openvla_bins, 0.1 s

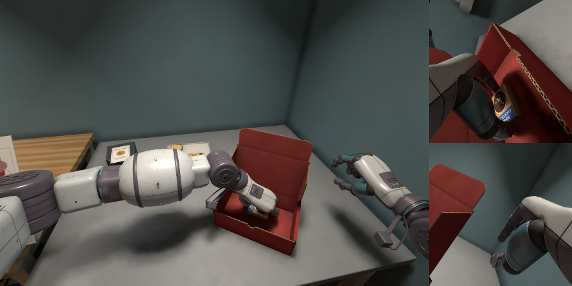R 369 88 590, -12 11 99, -12 -99 10, 15, tips 22 33 153, 23 83 155, 9 54 93. L 159 225 691, 20 49 85, -91 -23 35, 46, tips 21 -12 153, 21 -101 155, 9 -56 78. Base. Head 5 34. Camera 601, 0 -83 -56

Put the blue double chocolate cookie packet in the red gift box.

128 128 128 128 128 128 31 128 128 128 128 128 128 128 128 128 128 128 128 128 128 128 68 128 132 128 128 124 128 128 128 128 128 128 128 128 128
